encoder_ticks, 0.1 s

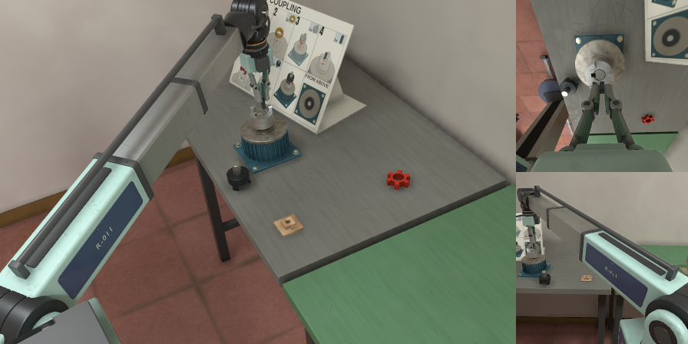R joints 59 99 213 176 0 -99 -51, 485 -718 187, 0 0 -100, -14 -99 0, 8. Torso joints 663. Base. Camera -673 -97 975, 70 -35 -62, -53 -84 -13
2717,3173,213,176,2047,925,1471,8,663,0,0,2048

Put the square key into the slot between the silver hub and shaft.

2703,3169,209,173,2050,929,1485,0,663,0,0,2048
